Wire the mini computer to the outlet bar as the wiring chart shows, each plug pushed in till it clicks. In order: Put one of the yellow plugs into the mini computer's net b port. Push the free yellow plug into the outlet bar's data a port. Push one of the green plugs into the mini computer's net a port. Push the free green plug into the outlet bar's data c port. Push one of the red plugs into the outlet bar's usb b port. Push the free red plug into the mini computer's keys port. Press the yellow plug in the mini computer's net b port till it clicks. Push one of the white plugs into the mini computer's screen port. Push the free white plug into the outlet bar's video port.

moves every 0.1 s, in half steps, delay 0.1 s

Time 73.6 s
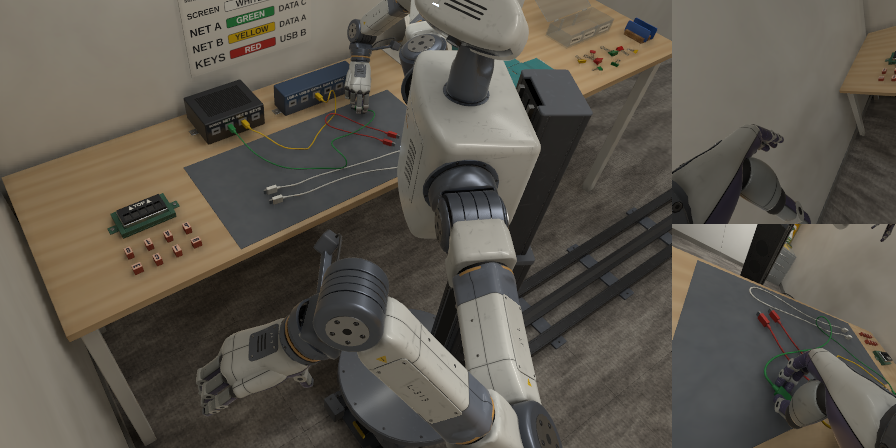C550 R527772608500600500496500400007t516539622i524562624m505560624r490540560l479540555e562666593 L483669326500600500600500507096t515512623i521394624m504394625r487393622l472396602e563678311

Rt501518493i498489497l500500498
Rm500490496r500501497l500501498
hold
Rt501516494i498490497m500491497r500501499
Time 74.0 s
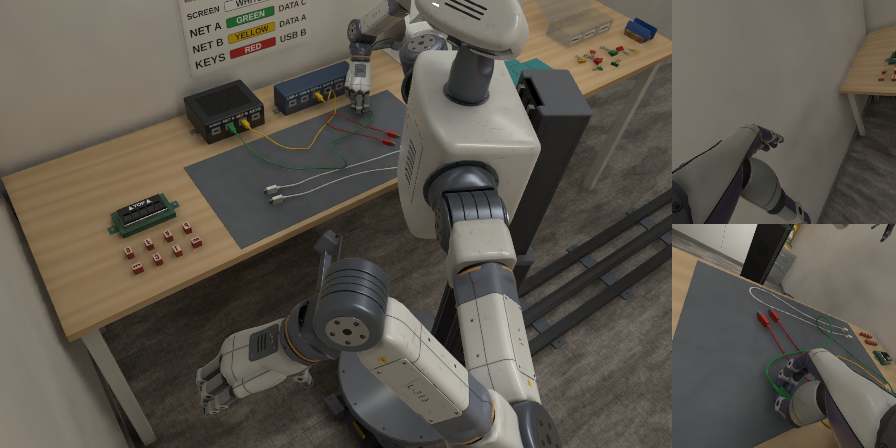C550 R527772608500600500496500400007t516539622i524562625m505560624r490541557l478541552e562666593 L483669326500600500600500507096t515512623i521394624m504394625r487393622l472396602e563678311

Rt500506498i499495498m501496498r500500503l500500502
Rt499495501i500501500m501503500r499502505l500499504
Rt499491502i500503501m501505501r500499507l500499507
Rt499490502i500504501m500505501r500499505
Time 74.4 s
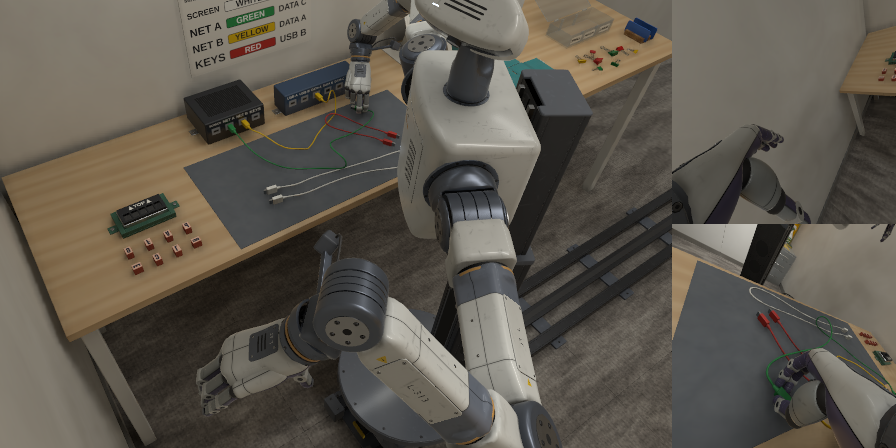C550 R527772608500600500496500400016t515533624i524563625m506564625r490541563l478540558e562666593 L483669326500600500600500507096t515512623i521394624m504394625r487393622l472396602e563678311

Rr500498503l501499503
R498500498500506500500t500498500m500501500r500500502
R498500498500518500500
R498500496500528500500t500501500
